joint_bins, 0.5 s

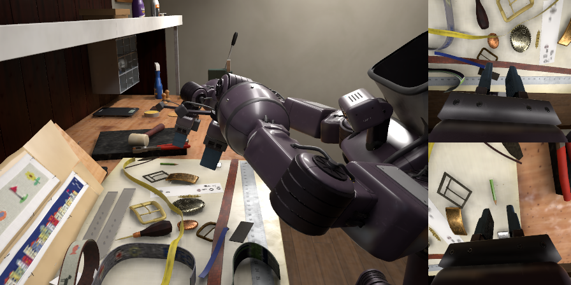R joints 118 73 -61 92 -97 91 46, 819 -250 110, 31 0 -95, 0 -100 0, 28. L joints 138 75 -69 114 -82 94 66, 676 150 202, 33 -4 -94, -9 -100 1, 28. Torso joints 82. Camera 598 988 532, 8 -94 -32, -100 -8 -1

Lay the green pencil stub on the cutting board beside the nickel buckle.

134 149 139 148 143 143 130 76 128 128 128 128 128 128 128 76 128
